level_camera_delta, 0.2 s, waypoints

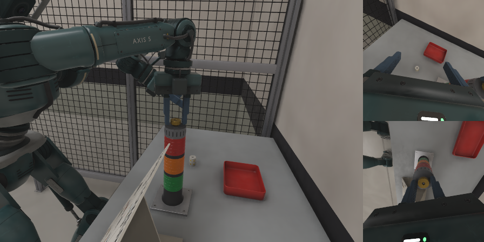R -6 188 493, 0 100 0, 98 0 18, 35. L 3 181 677, 81 58 10, 11 1 -99, 110. Base. Camera 1217, 2 36 93, 100 -5 0

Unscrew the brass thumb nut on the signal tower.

R500500500500572500500 L500500500499499500500 B500499500
